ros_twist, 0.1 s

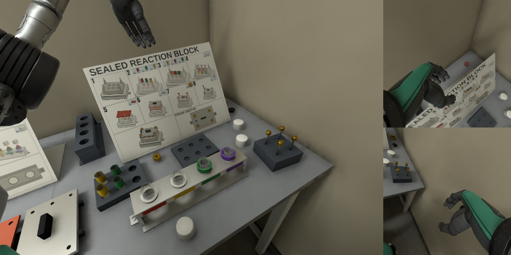R 382 -271 227, 0 1 -100, 99 -15 0, 46, tips 15 16 124, 24 77 125, 6 77 125, -10 40 66, -21 39 59. L 673 371 306, -5 -43 -90, -80 -53 30, 47, tips 15 -16 124, 21 -78 125, 4 -78 125, -12 -79 122, -28 -80 109. Base. Head 22 25. Camera 190 34 392, 71 34 -61, 36 -93 -9

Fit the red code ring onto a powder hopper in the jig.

right_twist: {linear: {x: 0.000, y: 0.000, z: 0.000}, angular: {x: 0.00, y: 0.00, z: 0.00}}
right_gripper: {position: 0.046}
right_thumb: {thumb_x: 0.000, thumb_y: 0.000, thumb_z: 0.000}
right_index: {index_x: 0.000, index_y: 0.000, index_z: 0.000}
right_middle: {middle_x: 0.000, middle_y: 0.000, middle_z: 0.000}
right_ring: {ring_x: 0.000, ring_y: 0.000, ring_z: 0.000}
right_little: {little_x: 0.000, little_y: 0.000, little_z: 0.000}
left_twist: {linear: {x: 0.010, y: 0.009, z: -0.048}, angular: {x: -0.11, y: 0.08, z: 0.41}}
left_gripper: {position: 0.047}
left_thumb: {thumb_x: 0.000, thumb_y: 0.000, thumb_z: 0.000}
left_index: {index_x: 0.000, index_y: 0.000, index_z: 0.000}
left_middle: {middle_x: 0.000, middle_y: 0.000, middle_z: 0.000}
left_ring: {ring_x: 0.000, ring_y: 0.000, ring_z: 0.000}
left_little: {little_x: 0.000, little_y: 0.000, little_z: 0.000}
cmd_vel: {linear: {x: 0.000, y: 0.000}, angular: {z: 0.00}}
head: {pan: 0.00, tilt: 0.00}
